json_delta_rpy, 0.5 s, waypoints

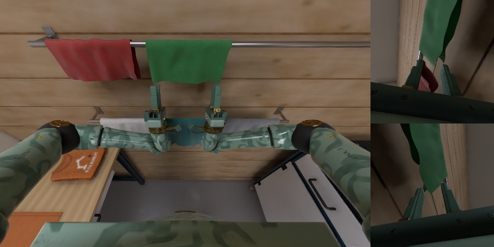R 471 -106 1295, 48 0 88, -88 -1 48, 35. L 468 102 1296, 47 -1 88, 88 0 -47, 35. Base. Head 0 49. Camera 103 0 1534, 66 0 -75, 0 -100 0

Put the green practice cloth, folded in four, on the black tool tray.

{"right": {"position": {"x": 9.5, "y": 0.1, "z": 26.4}}, "left": {"position": {"x": 7.7, "y": -0.4, "z": 26.6}, "rotation": {"roll": 0.0, "pitch": 0.1, "yaw": 0.0}}, "head": {"pan": 0.1, "tilt": 0.0}}
